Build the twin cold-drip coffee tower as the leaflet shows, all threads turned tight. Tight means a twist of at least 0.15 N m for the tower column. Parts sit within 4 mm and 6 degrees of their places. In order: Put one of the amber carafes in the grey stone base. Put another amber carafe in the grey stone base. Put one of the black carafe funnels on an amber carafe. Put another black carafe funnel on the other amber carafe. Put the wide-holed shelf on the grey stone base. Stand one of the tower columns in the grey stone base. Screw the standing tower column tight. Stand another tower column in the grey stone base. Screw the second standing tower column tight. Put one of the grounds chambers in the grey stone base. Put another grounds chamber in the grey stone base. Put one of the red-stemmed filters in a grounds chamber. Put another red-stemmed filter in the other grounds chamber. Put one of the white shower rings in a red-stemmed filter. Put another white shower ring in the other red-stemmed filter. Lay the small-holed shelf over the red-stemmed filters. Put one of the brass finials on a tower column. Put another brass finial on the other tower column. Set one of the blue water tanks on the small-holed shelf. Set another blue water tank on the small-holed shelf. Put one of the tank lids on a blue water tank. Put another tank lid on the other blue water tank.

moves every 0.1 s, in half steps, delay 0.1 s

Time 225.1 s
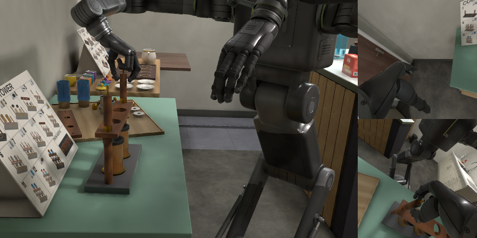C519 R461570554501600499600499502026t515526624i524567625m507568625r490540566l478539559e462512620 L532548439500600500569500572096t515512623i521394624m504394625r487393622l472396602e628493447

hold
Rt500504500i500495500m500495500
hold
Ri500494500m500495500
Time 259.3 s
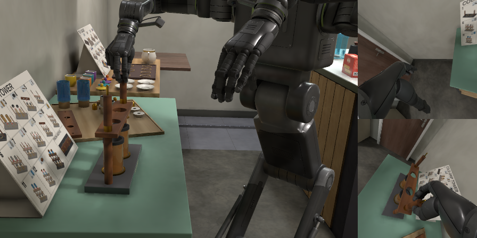C519 R462570554500600500475500403012t513534623i524559624m507564625r490541557l478541552e478514654 L532548439500600500569500572096t515512623i521394624m504394625r487393622l472396602e628492447

R500498498500520500500t507532484i498489495m498482491l500501499
R498496500500520500500t508533484m498481491r499501499
R498496500500518500500i498489496r499501499
R498496500500520500500
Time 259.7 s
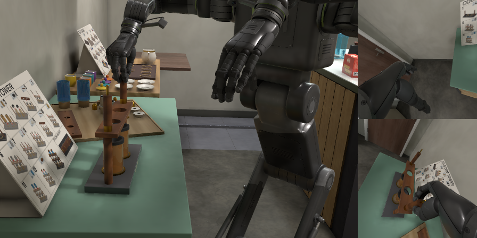C519 R462570554500600500462500407011t512535623i524558623m505564625r490542556l478542551e478514654 L532548439500600500569500572096t515512623i521394624m504394625r487393622l472396602e628492447

R498496498500518500500
R498496498500512502500
hold
Rt510533484m501481491r500501500
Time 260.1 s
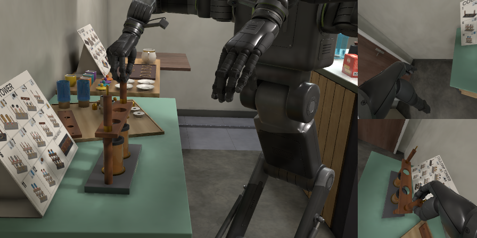C519 R462570554500600500453500412011t511535623i524557624m505564625r490542556l478542551e478514654 L532548439500600500569500572096t515512623i521394624m504394625r487393622l472396602e628492447

hold
Rt508525489i498492496m500485493
Rt502509497i499497499m499494498
Rt499500500i499500500m499500500r500499500
Rt500499500i500501500m499501500
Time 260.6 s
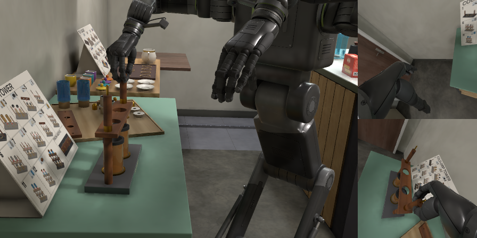C519 R462570554500600500453500412013t511534623i524558624m506565625r490543556l478542551e478514654 L532548439500600500569500572096t515512623i521394624m504394625r487393622l472396602e628492447

Rt500499500i500502500m499502500
Rt500499500i500502500m499502500
Rt501494499i500506500m500506500r500500501l500499501
Rt502492500i500509501m501504500r500500503
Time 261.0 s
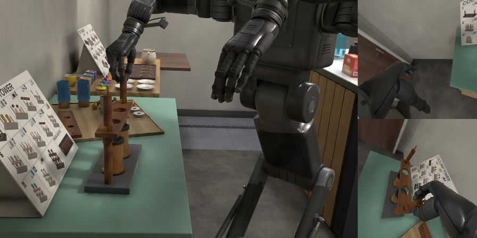C519 R462570554500600500453500412019t511530624i524561624m505567625r490542556l478542551e478514654 L532548439500600500569500572096t515512623i521394624m504394625r487393622l472396602e628492447

Rt503494500i499508501m501502500r500499504l501498505
Rt502498501i499503501m501499500r500498507l501499503
Rt502500501r500499505l501499506
Rr500500504
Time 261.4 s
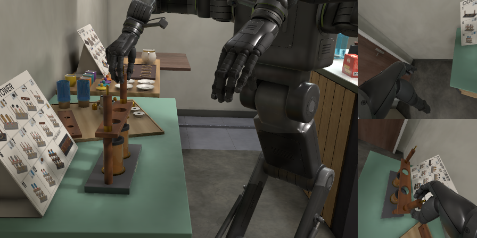C519 R462570554500600500453500412031t514524624i523569625m506570625r490540562l478540555e478514654 L532548439500600500569500572096t515512623i521394624m504394625r487393622l472396602e628492447

Rr500500502l500499504
Ri500501500r500500502
hold
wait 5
R502498500500498500500t500502499
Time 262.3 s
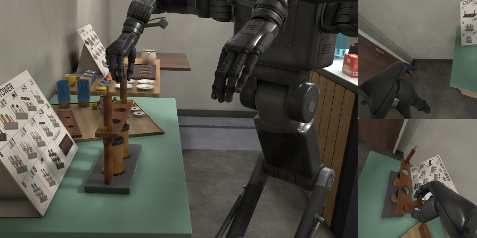C519 R462570554500600500453500412030t515524625i523570625m506569625r490540566l478539560e478514654 L532548439500600500569500572096t515512623i521394624m504394625r487393622l472396602e628492447

R502498500500494500500t501509498i500497499m500497499r500500499l501500499
R500498500500478500500t500502500i500499500m500499500r500499500l501500500
R500498500500460500500t501508498i500496499m500497499r500500499l500500499
R500498500500442500500t501514496i499493499m500493498r500500497l500500497
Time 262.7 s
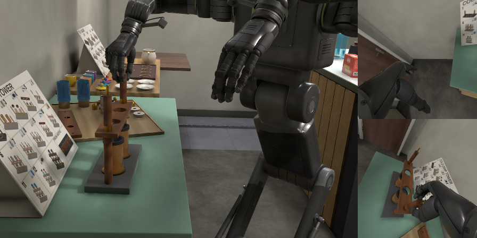C519 R462570554500600500463500407024t515529624i523568625m506568625r490540566l479539559e478514654 L532548439500600500569500572096t515512623i521394624m504394625r487393622l472396602e628492447

R502498500500430500500t499496501i500500501m500500501r500500501l500500501
R500498498500422500500t499492502l500500501
R500498498500418500500t498491502i501504501m500504502r500500502
R500498498498440500500t499496501
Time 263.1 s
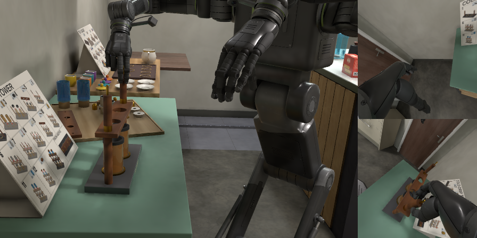C519 R462570554500600500515500401025t515527624i523567626m506567625r490540566l478539559e477514652 L532548439500600500569500572096t515512623i521394624m504394625r487393622l472396602e628492447

R502496498498474500500t499500500m500501500e490494486
Rt500501500
hold
hold
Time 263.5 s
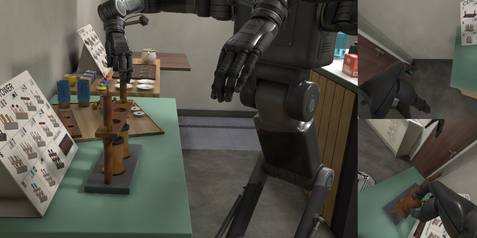C519 R461570554500600499534499406028t515525625i524568625m506568626r490540566l478539559e474514649 L532548439500600500569500573096t515512623i521394624m504394625r487393622l472396602e628491447

hold
R500498502t500505500i500496500m500495500
R500498504t500507500i500490500m500490500
Ri500494500m500494500
Rt500506500i500494500m500497500
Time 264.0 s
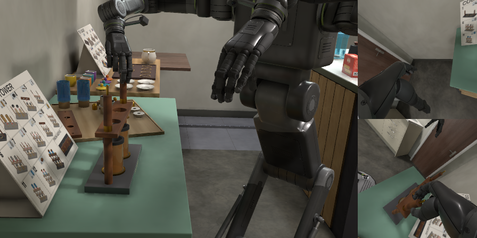C519 R461570554500600499533499406020t515529625i524564626m506564626r490540566l478539559e474514649 L532548439500600500569500572096t515512623i521394624m504394625r487393622l472396602e628491447

Rt501507498i499495499m500495498
Rt502522492i498489496m499488495r500500498l501501498
Rt504532485i497484493m499483491r500500497
Rt503525490i497488495m499486493r500500497l501501497
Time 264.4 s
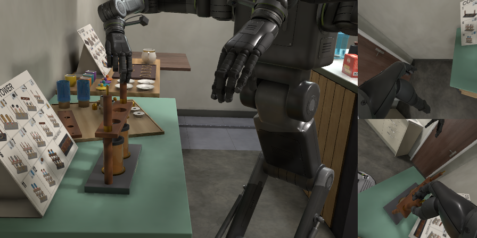C519 R461570554500600500533499406013t515533624i524560626m506562626r490540565l479539558e474514649 L532548439500600500569500572096t515512623i521394624m504394625r487393622l472396602e628491447

R502498500500506500500t503525490i497488495r500500497
R502496500500514500500t503526489i497487495m500486493r500500497l500500498
R502496500500518500500t504528488i498486494m500485493r500500497l500500498
R502496500500520500500t505531486i497484494m499482492r500500497l500500498
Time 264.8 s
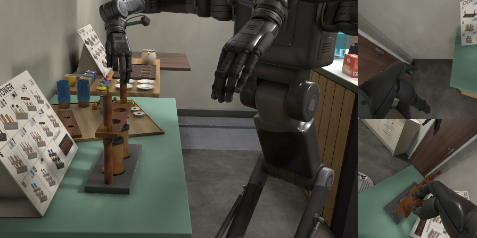C519 R461570554500600500527500404013t514533624i524559625m506562626r490540561l479540555e475514650 L532548439500600500569500572096t515512623i521394624m504394625r487393622l472396602e628491447

R502496500500520500500t506535483i497483493m498480490r500501497l500501498
R502496498500520500500t507536482i496483493r500501497l500501498
R502496498500518502500l500501498
R502496498500518502500t508534483i496482492m505486492r500501498l500501498
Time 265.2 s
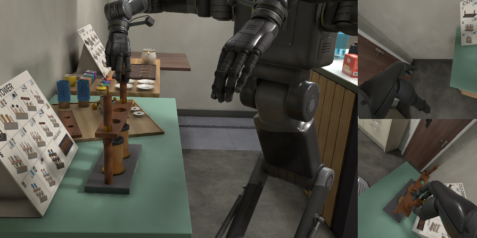C519 R462570554501600500513500401009t512534624i524559625m500558624r490541558l478541553e476514652 L532548439500600500569500572096t515512623i521394624m504394625r487393622l472396602e628491447

R500496496500520500500t509533484
R500496496500520500500t508532485i497482493r499501499
R502496498500518500500t508531486i496483493m501484492r499502499
R504496498500518500500t508529487i495484493m500484493
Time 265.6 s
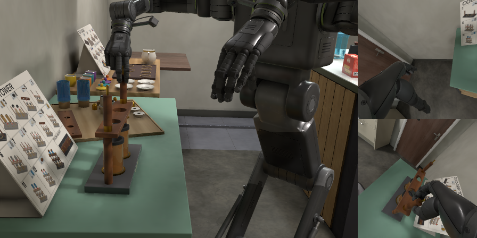C519 R461570554500600500500500400011t512534624i526559625m506562625r490542556l478542551e477514653 L532548439500600500569500572096t515512623i521394624m504394625r487393622l472396602e628491447

Rt508527488i495485494m500485493
Rt509526489i495486494
R502496498502502500500i496487494
Rt510525489
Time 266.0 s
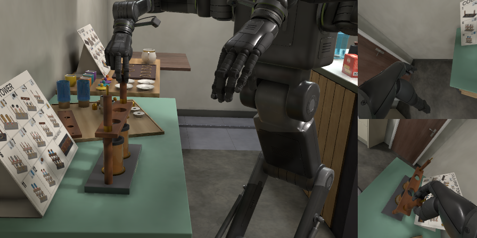C519 R461570554500600499493500400011t511534623i525558625m505562625r490543556l478542551e478514654 L532548439500600500569500572096t515512623i521394624m504394625r487393622l472396602e628491447

Rt511526489
Rt511528488i496486494m500484493
R502496500500506500500t512531486i495483493m500483492
R502496500500512500500t512533485m499483492
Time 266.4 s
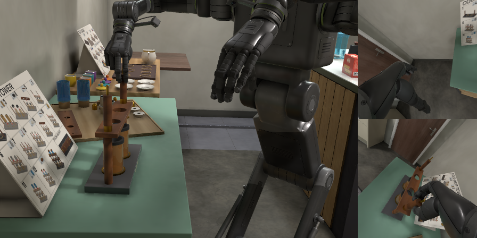C519 R461570554500600500492500400012t511533624i525559625m506561625r490543556l478542551e478514654 L532548439500600500569500572096t515512623i521394624m504394625r487393622l472396602e628491447

R504496500500514500500
R504496500500514500500
R502496498500516500500
R502496498500516502500
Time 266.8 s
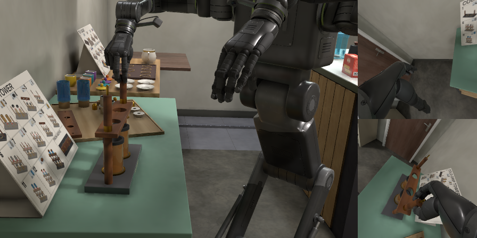C519 R461570554501600500483500402012t511533624i524560625m504560625r490543556l478542551e478513654 L532548439500600500569500572096t515512623i521394624m504394625r487393622l472396602e628491447

R502496500500516502500
R502496500500514500500
Rt514532485i497482492
hold
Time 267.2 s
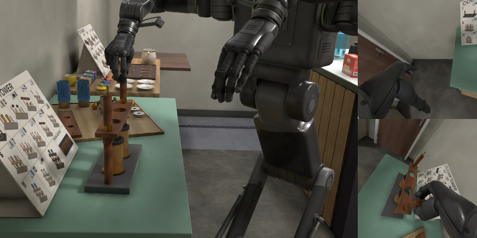C519 R461570554500600499473499404011t510533624i524559625m504560625r490543556l478542551e478513655 L532548439500600500569500572096t515512623i521394624m504394625r487393622l472396602e628491447

hold
R502496498500508502500
R502496498500514502500
R502496500502516500500t515532485i495482492m501486493
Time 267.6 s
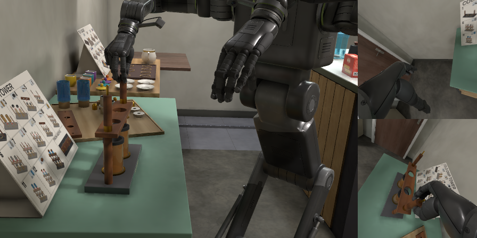C519 R461570554500600499470499405011t511533624i525559625m504560625r490543556l478542551e478513655 L532548439500600500569500572096t515512623i521394624m504394625r487393622l472396602e628491447

R502496500502516500500
R502496498500514500500
R502496500500514500500
R500496500500516500500m501484492
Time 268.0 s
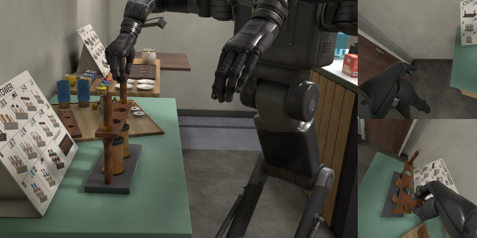C519 R462570554500600500460500408012t513533624i524559625m504561625r490543556l478542551e478514654 L532548439500600500569500572096t515512623i521394624m504394625r487393622l472396602e628491447

R500496500500516500500
hold
hold
hold
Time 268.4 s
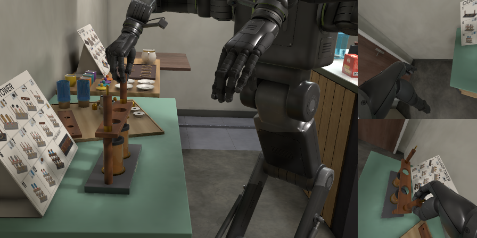C519 R461570554500600500454500411012t513533624i524559625m505561625r490543556l478542551e478514654 L532548439500600500569500572096t515512623i521394624m504394625r487393622l472396602e628491447

Rt507517494i498490496m500491496
Rt499500500i500499500m500499500
R500498500t500499500i500501500m500501500
Rt500499500i499502500m500502500
Rt501499500i499502500m500502500
R504496500t501498500i499502500m500503500
